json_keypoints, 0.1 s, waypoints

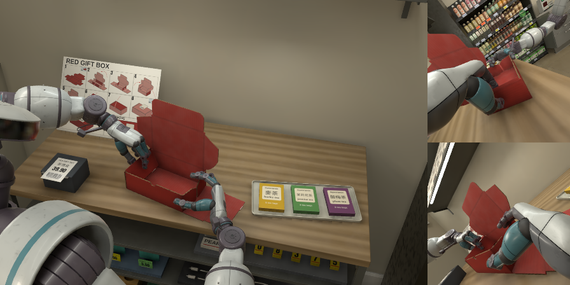R 683 -95 69, 4 100 -6, 97 -2 25, 91, tips 22 -1 153, 29 105 155, 12 117 154. L 719 129 56, 3 -34 -94, -9 94 -34, 4, tips 22 -42 152, 24 -78 154, 9 -55 87. Base. Camera -255 -677 1057, 72 38 -59, 48 -88 2
{"right": {"points": [678.7, -215.0, 76.7, 629.2, -94.2, 55.0, 736.9, -96.3, 83.4], "thumb": [21.5, -1.0, 153.1], "index": [29.5, 104.8, 154.8], "middle": [12.2, 116.8, 153.8]}, "left": {"points": [715.2, 169.3, 168.9, 717.4, 139.7, 52.0, 719.6, 117.4, 60.1], "thumb": [21.6, -42.1, 151.7], "index": [23.6, -78.2, 154.4], "middle": [9.0, -54.6, 87.4]}, "base": [0.0, 0.0, 0.000]}

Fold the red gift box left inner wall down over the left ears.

{"right": {"points": [681.6, -215.7, 67.2, 632.4, -95.0, 48.5, 738.1, -96.9, 72.2], "thumb": [21.2, 0.0, 153.2], "index": [29.4, 104.3, 154.8], "middle": [6.0, 112.5, 154.6]}, "left": {"points": [719.1, 164.7, 154.2, 720.3, 137.2, 37.0, 722.2, 118.3, 43.1], "thumb": [22.7, -50.1, 149.7], "index": [25.1, -68.7, 151.4], "middle": [9.0, -54.4, 86.6]}, "base": [0.2, 0.0, 0.000]}
